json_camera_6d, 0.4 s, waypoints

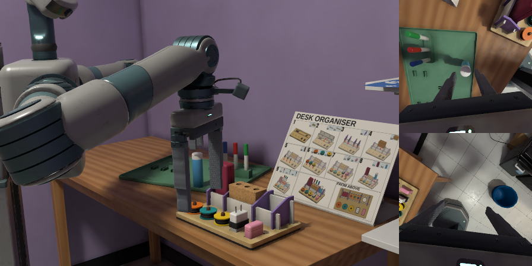R 4 114 935, 5 98 20, -44 20 -88, 128. L -10 40 1757, 4 98 19, -35 20 -92, 56. Base. Camera 1269, -4 -98 -20
{"right": {"position": [0.004, 0.114, 0.935], "rotation": [0.898, 0.046, -0.437, -0.437, 0.198, -0.877], "gripper": 0.128}, "left": {"position": [-0.010, 0.040, 1.757], "rotation": [0.935, 0.027, -0.353, -0.352, 0.196, -0.915], "gripper": 0.056}, "base": [0.000, 0.000, 0.000]}

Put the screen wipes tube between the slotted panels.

{"right": {"position": [0.003, 0.114, 0.934], "rotation": [0.898, 0.046, -0.437, -0.437, 0.198, -0.877], "gripper": 0.128}, "left": {"position": [-0.008, 0.093, 1.768], "rotation": [0.935, 0.027, -0.353, -0.352, 0.197, -0.915], "gripper": 0.056}, "base": [0.000, 0.000, 0.000]}
